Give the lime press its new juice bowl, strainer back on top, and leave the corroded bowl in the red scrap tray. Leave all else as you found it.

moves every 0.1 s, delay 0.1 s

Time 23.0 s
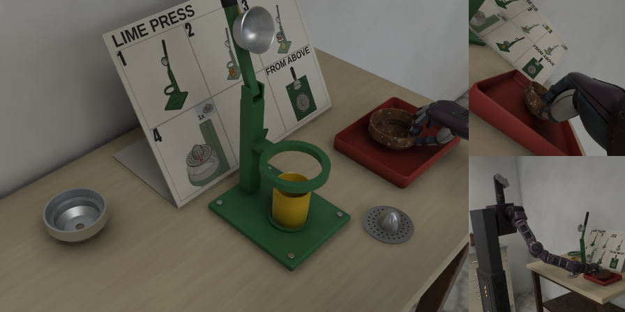C540 R583645435462584539441445560000t513531604i518544606m503543605r489551602l476540592e609594345

hold
Rt499510497i499492497m500497499
Rt499507498i499495498m500498499
Rt500502500i500499500m500499500
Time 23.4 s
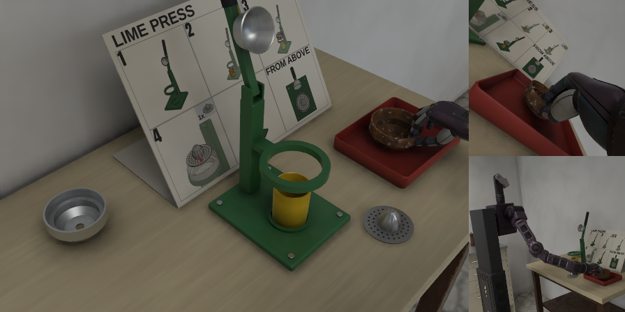C540 R584645434462584539441446560000t513531604i518544606m503543605r489551602l476540592e609594345

Rt500499500i500502500m500502500r500502500l500502500
Rt500497500i500504500m500504500r500504500l500504500
Rt500493499i500508499m500509499r500507500l500507500
Rt500486500i500515499m500514500r500511500l499516501
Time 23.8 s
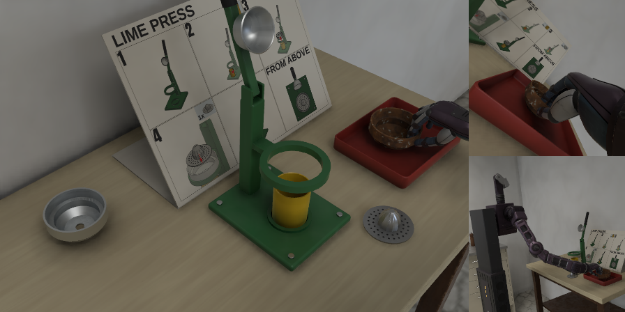C540 R584645435462584539441446560006t513529604i518548606m503546605r489553602l477543592e609594345

Rt500491500i500511500r500506500l500516500
Rt500496500i500505500r500501500
Rt500501500l501506499
hold
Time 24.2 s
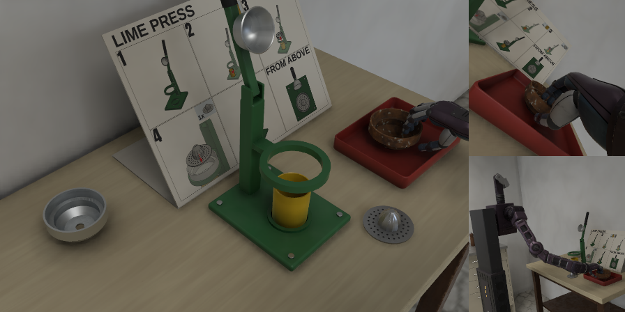C540 R584645435462584539441446560028t513519604i518559605m503559606r489561602l476558592e609594345

R499496499i499500500
R499487499
R498476498
R494465495
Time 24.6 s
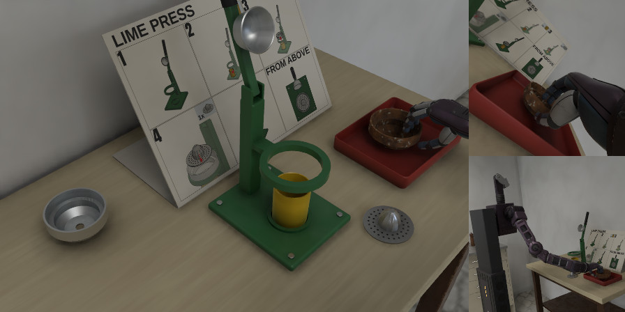C540 R584644435463584539441446560027t513520604i518559605m503559606r489559602l477561591e610594344

R487461489e532488485
R475466479500500500500
R467475471
R468482472
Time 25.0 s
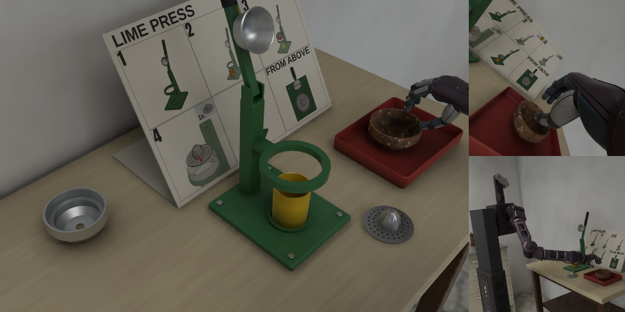C540 R577629429463584539441446561027t513520604i517559605m503559606r489559602l477561591e626588336

R472486476
R475487481e526450527
R473487479e521422553
R474490477e505428553
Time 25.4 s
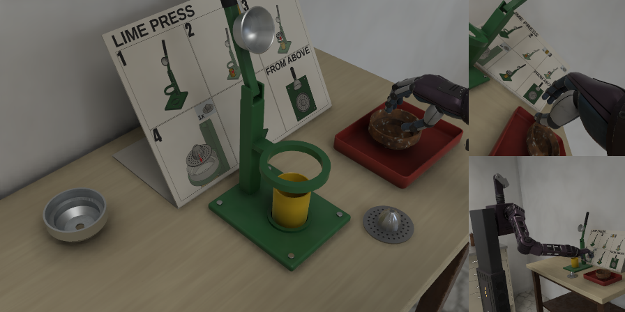C540 R567623421463584540441445560027t513520604i517559605m503559606r489559602l477561591e634577339

R473490478e493458534
R470487476e489474525
R464484470
R460483466
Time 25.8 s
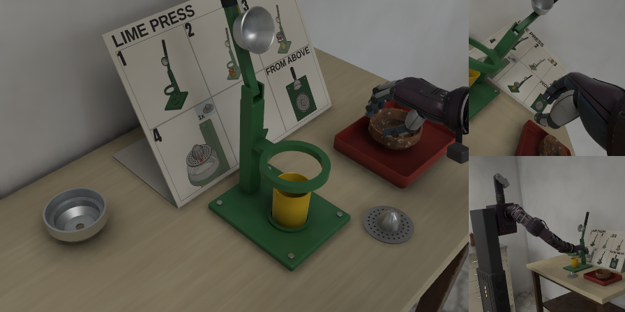C540 R556619411463584539442446561027t513520604i517559605m503559606r489559602l477561591e634554357

R459483465499500499500
R459484467
R457486468
R453492470
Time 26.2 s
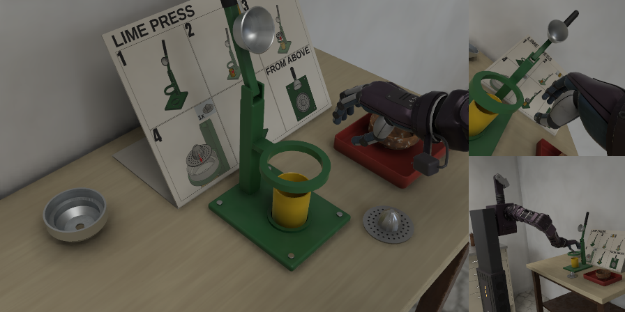C540 R540612398464585539441447561027t513520604i517559605m503559606r489559602l477561591e627552365

R449497474499499500500
R445503481
R444509488
R444514492500499499500
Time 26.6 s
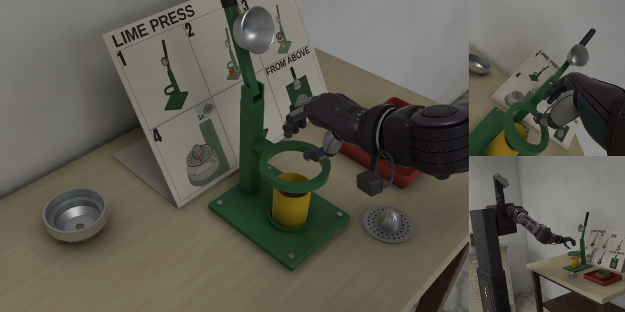C540 R520611388464585538441448562027t513520604i517559605m503559606r489559602l477561591e616574362

R446516494
R446517495499500500500e449532487
R447517496e449527485
R447518496
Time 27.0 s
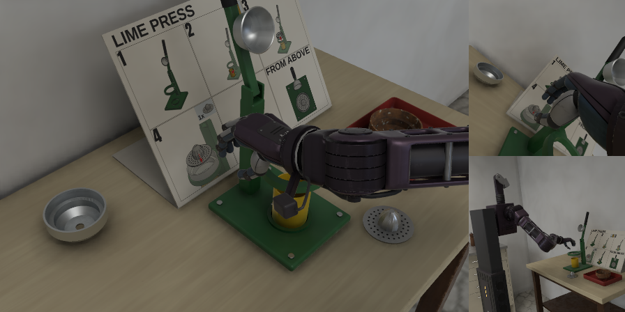C540 R497617385465586537440449562027t513520604i517559605m503559606r489559602l477561591e595590358

R447518496500500500500
R448519496
R449518496
R451518496500501500500
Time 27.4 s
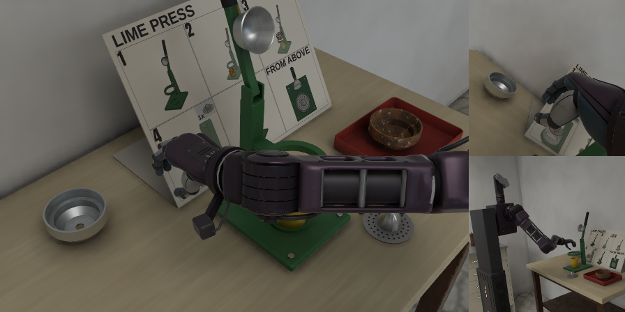C540 R473626383465586536440450562027t513520604i517559605m503559606r489559602l477561591e568597351

R453517497
R459515497
R465513497
R473511498500500500500
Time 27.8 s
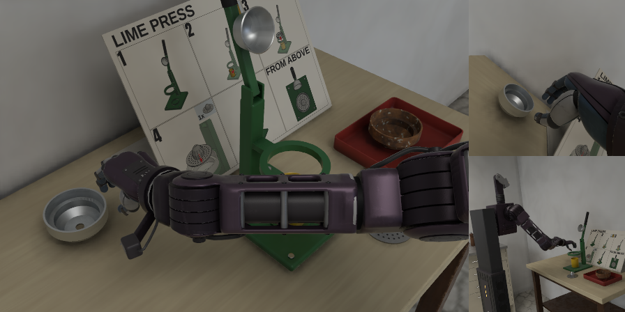C540 R454632382465586536440450562027t513520604i517559605m503559606r489559602l477561591e548595344

R480509499
R488507499
R495503499
R499501499
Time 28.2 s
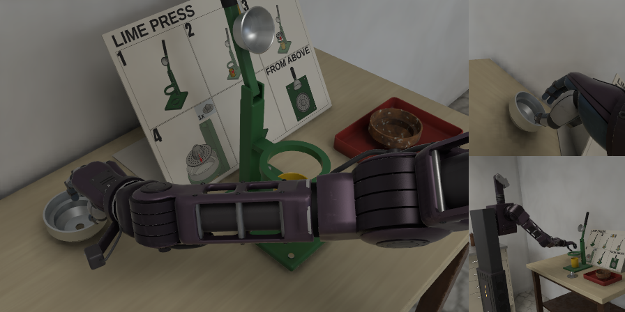C540 R446635382465587536440450562027t513520604i517559605m503559606r489559602l477561591e541592342

hold
hold
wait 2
R501499499
hold
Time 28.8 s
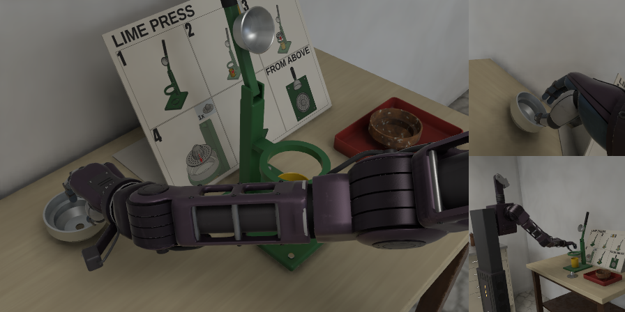C540 R446635382465587536440450562027t513520604i517559605m503559606r489559602l477561591e540592341

R501499499
hold
hold
R500508498
R500517498
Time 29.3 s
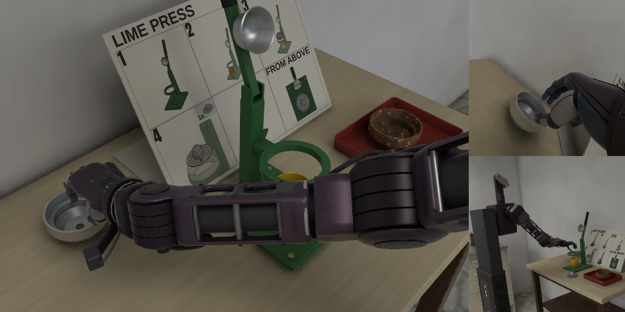C540 R446635382465586536440450562027t513520604i517559605m503559606r489559602l477561591e540592341

R500521497
R500520498
R500517498
R500512498
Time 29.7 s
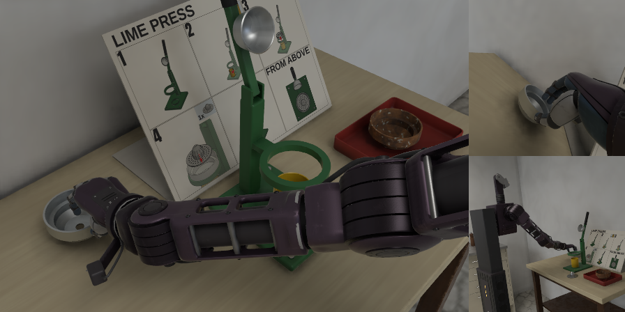C540 R446644381465587536440450562027t513520604i517559605m503559606r489559602l477561591e536591338

R500506498
hold
hold
hold
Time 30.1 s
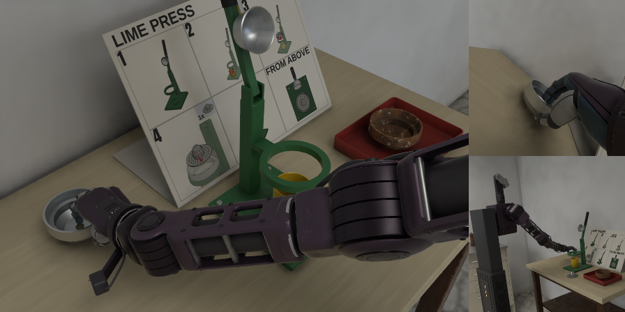C540 R446646381465587536440450562027t513520604i517559605m503559606r489559602l477561591e535591337

Rt500504500i500495500m501494499r500496500l500495500
hold
Rt499504500i500495500m500495500r500496500l500495500
Rt499503500i500495500m500496500r500496500l500495500
Rt500503500i500495500m500496500r500496500l500495500
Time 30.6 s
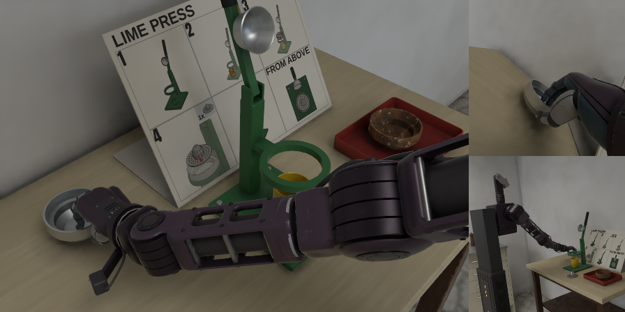C540 R446646381465587536440450562018t513524604i517554605m504554605r489555602l477556591e535591337

Rt500503500i500495500m500495500r500496500l500496500
Rt500504500i500495500m500495500r500501500l500496500
Rt500504500i500495500m500495500r500501500l500496500
Rt500504500i500495500m500495500l500496500
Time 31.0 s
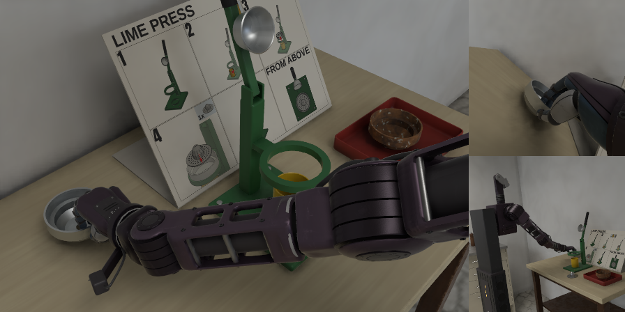C540 R446646381465587536440450562008t513527604i517548605m503548605r489552602l476551591e535591337

Rt500504500i500495500m500495500l501495500
Ri500499500m500499500
Rt500504498i500497498m500499499l500494500
Rt501509496i500494497m500499498r500499500
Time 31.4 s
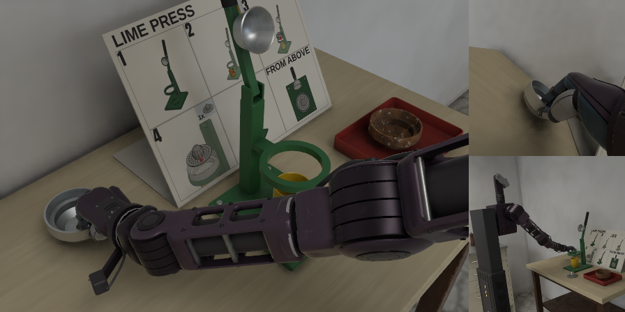C540 R446646381465587536440450562002t513530605i517545606m503544606r489553602l477545591e535591337

Rt502513495i500494497m500497498
Ri500497498m500498499
Rt502514495m500497499l501499500
R500493499r500499500
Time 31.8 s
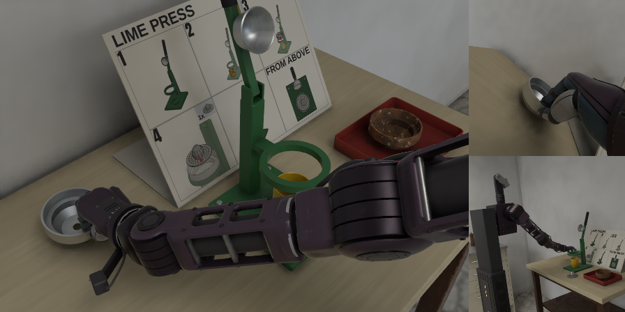C540 R446647381465587536440450562000t512530604i518542605m503544605r489553602l476541591e535591337

R500484499t502514496
R501472499
R503462497
R511457494500499500500t502513496r500498499
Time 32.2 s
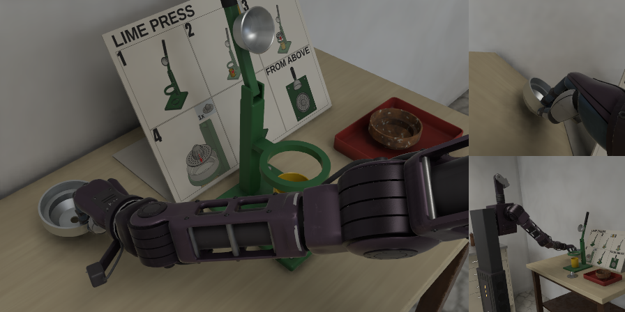C540 R446639381465587536440450562000t512530604i518542605m503544605r489553602l477540592e541593340

R521457489500497500500
R533464483500495500500
R542474478500495500500
R547482476500494500500
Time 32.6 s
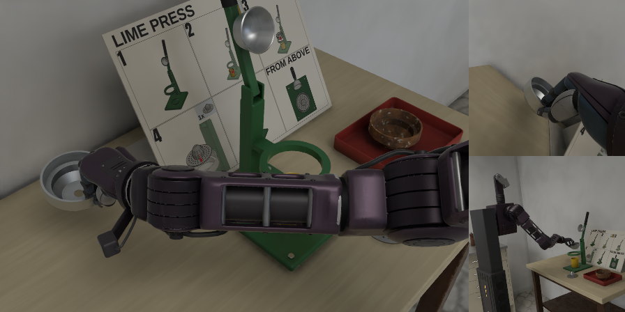C540 R456623376464587534437450560000t512530605i518542605m503544605r489552602l477540592e557597347

R548485476500494500500
R548487476500494500500
R548487475500494500500
R548487476500493500500
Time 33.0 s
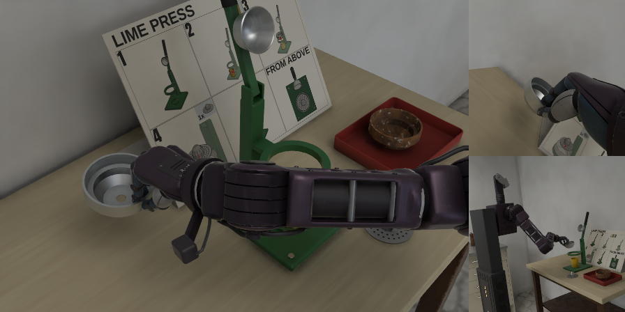C540 R473617367461587531433450555000t512530605i518542605m503544605r489552602l477540592e573598350

R549487477500493500500
R550488482500493500500
R551489490500494500500
R551491503500494500500
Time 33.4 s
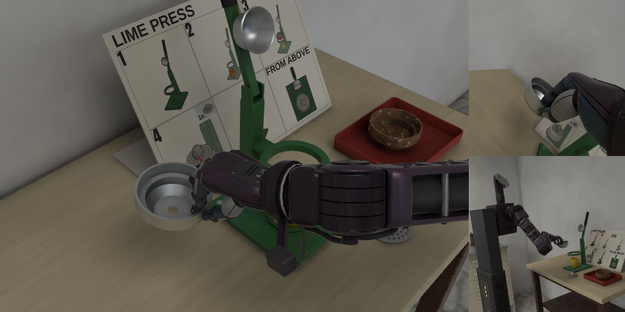C540 R495611358458587527427450547000t512530605i518542605m503544605r489552602l477540592e598591355

R549493517500494501500
R545496528500495501500t503514495i499496498r501500500e551443519
R539498536500495500500e541440516
R535499539e530440515
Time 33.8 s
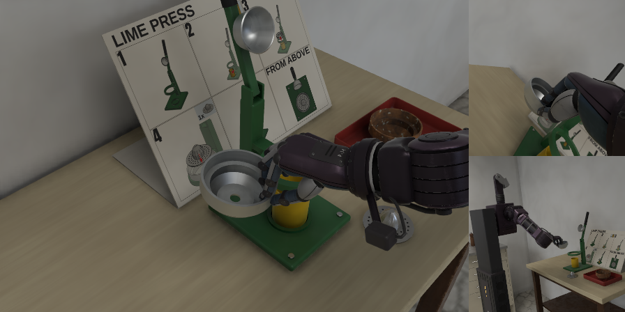C540 R513609363456586524424450542000t512530605i517542605m503544605r489552602l477540592e615575361

R531499537500498500500e520445512
R528499532e513452509
R524500528501499500500e506461507
R518500522e502470506
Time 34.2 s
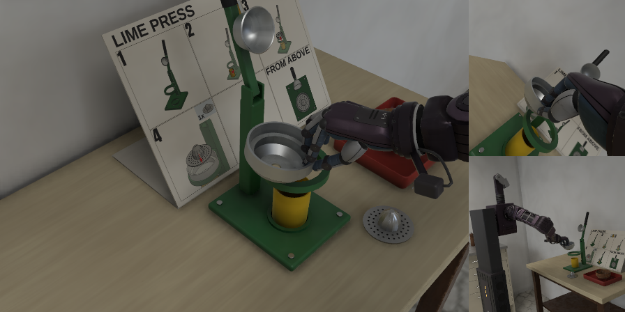C540 R528609380455587522422450539000t513531604i517542605m503544605r490552602l477540592e625549367

R513500516e504485500
R509500510e508496495
hold
R501499501
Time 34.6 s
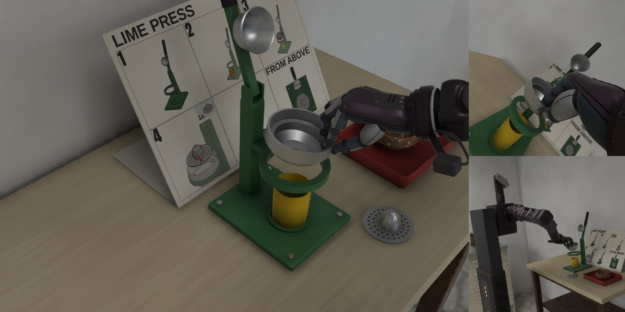C540 R533609386455587522422450538000t513531604i517542605m503544605r490552602l477540592e627545366

hold
hold
hold
hold
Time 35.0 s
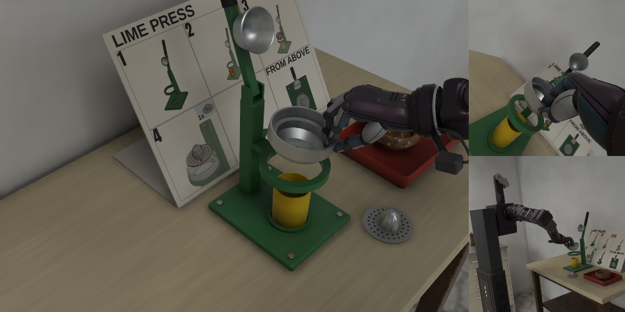C540 R534609386455587522422450538000t513531604i517542605m503544605r490552602l477540592e627545366

hold
R498500499
hold
R498499499
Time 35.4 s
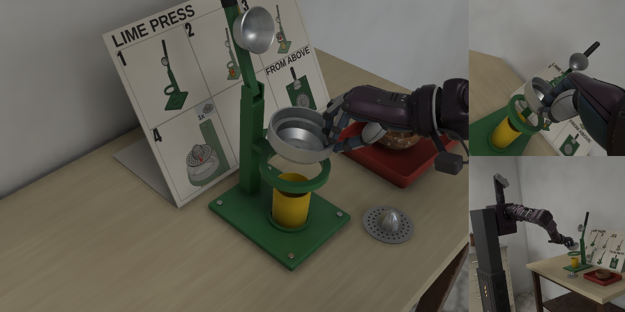C540 R533609386455587522422450538000t513531604i517542605m503544605r490552602l477540592e626545367

hold
hold
R498503500499500497500
R497507501498500494500
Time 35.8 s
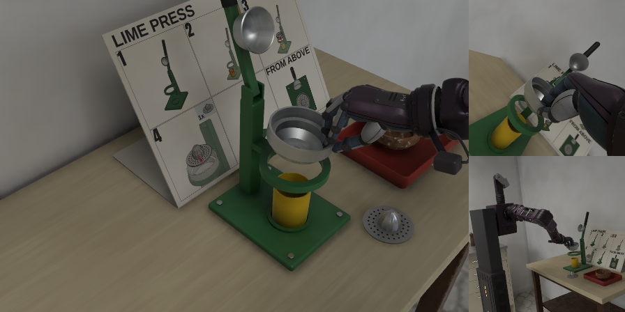C540 R533609386455587522422450538000t513531604i517542605m503544605r490552602l477540592e626545367

R496509503498500491500
R496510504498500490500
R497514503499500492500e464480520
R498518501e464488517
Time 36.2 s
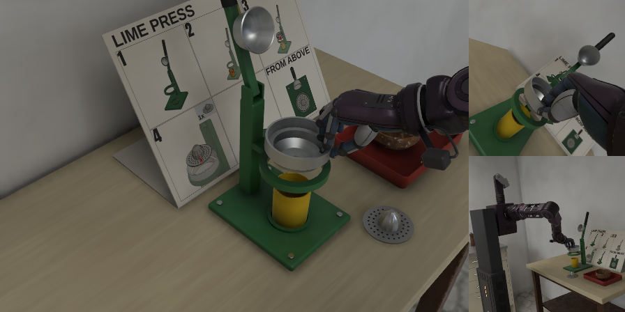C540 R533614388467593519416462540000t513531604i517542605m503544605r490552602l477540592e612533377

R498517499500500499500e453486517
R499510499e445481515
R499503500e462486508
Re483493503
